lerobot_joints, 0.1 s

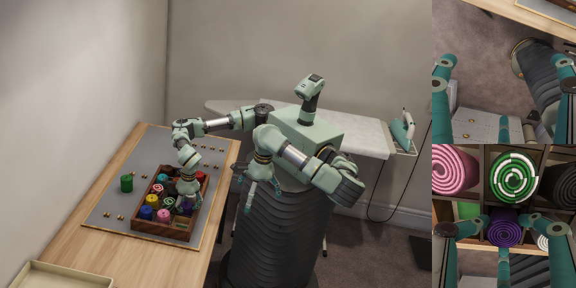R joints 78 29 -76 100 -143 123 6, 502 -124 886, 0 1 -100, -94 -33 0, 48, tips 0 -32 146, 28 16 146, -28 16 146. L joints 118 37 -87 107 -109 128 -62, 422 164 1127, 0 0 -100, 0 -100 0, 142, tips 0 82 147, 71 -41 147, -71 -41 147. Torso joints 323. Base. Camera 1242 891 2014, -54 -64 -54, -80 59 10
{"right_j1.pos": 77.5, "right_j2.pos": 29.2, "right_j3.pos": -75.6, "right_j4.pos": 99.6, "right_j5.pos": -142.6, "right_j6.pos": 123.4, "right_j7.pos": 5.9, "right_grip.pos": 34, "right_thumb_x.pos": 0.0, "right_thumb_y.pos": -32.1, "right_thumb_z.pos": 146.0, "right_index_x.pos": 28.1, "right_index_y.pos": 15.7, "right_index_z.pos": 146.4, "right_middle_x.pos": -28.3, "right_middle_y.pos": 15.7, "right_middle_z.pos": 146.3, "left_j1.pos": 117.8, "left_j2.pos": 37.1, "left_j3.pos": -86.5, "left_j4.pos": 106.8, "left_j5.pos": -108.7, "left_j6.pos": 128.3, "left_j7.pos": -62.4, "left_grip.pos": 100, "left_thumb_x.pos": 0.0, "left_thumb_y.pos": 82.0, "left_thumb_z.pos": 146.6, "left_index_x.pos": 71.1, "left_index_y.pos": -41.0, "left_index_z.pos": 146.5, "left_middle_x.pos": -71.1, "left_middle_y.pos": -41.0, "left_middle_z.pos": 146.5, "t1.pos": 322.6, "forward.pos": 0.0, "left.pos": 0.0, "turn_left.pos": 0.0}

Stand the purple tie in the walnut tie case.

{"right_j1.pos": 77.5, "right_j2.pos": 29.2, "right_j3.pos": -75.6, "right_j4.pos": 99.5, "right_j5.pos": -142.7, "right_j6.pos": 123.4, "right_j7.pos": 6.1, "right_grip.pos": 33, "right_thumb_x.pos": 0.0, "right_thumb_y.pos": -32.6, "right_thumb_z.pos": 146.0, "right_index_x.pos": 28.2, "right_index_y.pos": 16.3, "right_index_z.pos": 146.4, "right_middle_x.pos": -28.3, "right_middle_y.pos": 16.3, "right_middle_z.pos": 146.3, "left_j1.pos": 117.7, "left_j2.pos": 37.1, "left_j3.pos": -86.5, "left_j4.pos": 106.8, "left_j5.pos": -108.7, "left_j6.pos": 128.3, "left_j7.pos": -62.5, "left_grip.pos": 100, "left_thumb_x.pos": 0.0, "left_thumb_y.pos": 82.0, "left_thumb_z.pos": 146.6, "left_index_x.pos": 71.1, "left_index_y.pos": -41.0, "left_index_z.pos": 146.5, "left_middle_x.pos": -71.1, "left_middle_y.pos": -41.0, "left_middle_z.pos": 146.5, "t1.pos": 322.6, "forward.pos": 0.0, "left.pos": 0.0, "turn_left.pos": 0.0}
